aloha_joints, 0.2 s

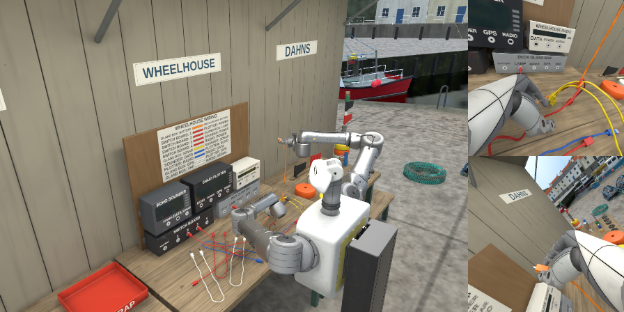R joints 131 106 -121 117 -149 67 -12, 628 -557 500, 98 0 -21, 0 -100 0, 3, tips 16 36 134, 18 62 135, 7 49 67, -11 47 60. L joints 82 -9 -80 59 -148 44 -60, 549 -417 100, -3 -68 -73, -100 4 0, 18, tips 15 -28 134, 16 -76 136, 7 -47 80, -11 -43 71. Torso joints 785. Base. Camera -372 992 1168, 62 -69 -38, -75 -66 -3
[1.438, -0.153, -1.394, 1.028, -2.581, 0.770, -1.050, 0.17, 0.015, -0.028, 0.134, 0.016, -0.076, 0.136, 0.007, -0.047, 0.080, -0.011, -0.043, 0.071, 2.280, 1.849, -2.104, 2.037, -2.606, 1.177, -0.203, 0.03, 0.016, 0.036, 0.134, 0.018, 0.062, 0.135, 0.007, 0.049, 0.067, -0.011, 0.047, 0.060, 0.785, 0.000, 0.000, 0.000]

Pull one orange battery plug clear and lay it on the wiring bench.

[1.435, -0.176, -1.395, 0.991, -2.583, 0.756, -1.057, 0.12, 0.015, -0.030, 0.134, 0.016, -0.072, 0.136, 0.007, -0.047, 0.080, -0.011, -0.043, 0.071, 2.280, 1.848, -2.104, 2.038, -2.605, 1.177, -0.203, 0.00, 0.018, 0.054, 0.128, 0.020, 0.045, 0.128, 0.007, 0.049, 0.066, -0.011, 0.047, 0.059, 0.785, 0.000, 0.000, 0.000]
